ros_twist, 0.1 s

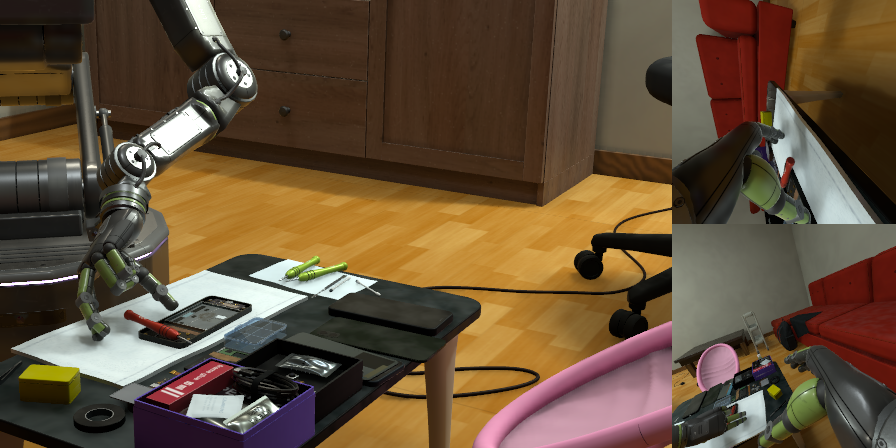R 580 -169 519, 6 86 -50, 97 6 22, 96, tips 15 -12 123, 21 106 124, 4 106 125, -13 107 122, -28 104 102. L 586 155 293, 56 43 -70, -60 80 1, 96, tips 16 12 123, 24 -106 124, 6 -106 125, -10 -40 66, -21 -39 59. Camera 1878 70 796, -93 25 -28, 25 97 2

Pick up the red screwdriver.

right_twist: {linear: {x: 0.000, y: 0.000, z: 0.000}, angular: {x: 0.00, y: 0.00, z: 0.00}}
right_gripper: {position: 0.096}
right_thumb: {thumb_x: 0.000, thumb_y: 0.000, thumb_z: 0.000}
right_index: {index_x: 0.000, index_y: 0.000, index_z: 0.000}
right_middle: {middle_x: 0.000, middle_y: 0.000, middle_z: 0.000}
right_ring: {ring_x: 0.000, ring_y: 0.000, ring_z: 0.000}
right_little: {little_x: 0.000, little_y: 0.000, little_z: 0.000}
left_twist: {linear: {x: -0.002, y: 0.004, z: -0.003}, angular: {x: 0.04, y: -0.23, z: 0.05}}
left_gripper: {position: 0.076}
left_thumb: {thumb_x: -0.005, thumb_y: -0.090, thumb_z: 0.010}
left_index: {index_x: 0.000, index_y: 0.076, index_z: 0.004}
left_middle: {middle_x: 0.000, middle_y: 0.060, middle_z: 0.000}
left_ring: {ring_x: 0.000, ring_y: 0.000, ring_z: 0.000}
left_little: {little_x: 0.000, little_y: 0.000, little_z: 0.000}
